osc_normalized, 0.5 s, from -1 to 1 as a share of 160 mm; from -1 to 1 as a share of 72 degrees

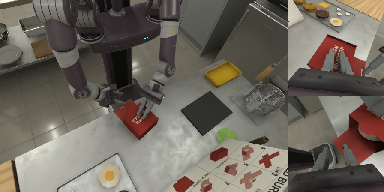R 370 -180 42, 8 68 -73, 97 -21 -9, 41. L 505 -136 84, 42 -71 -57, -86 -51 0, 17. Base. Camera 744 -300 714, -43 29 -85, 47 88 6

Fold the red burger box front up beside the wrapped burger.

[0.004, -0.005, -0.049, 0.001, 0.001, -0.007, 0.97, 0.000, 0.000, 0.000, 0.000, 0.000, 0.000, 0.63, 0.000, 0.000, 0.000]
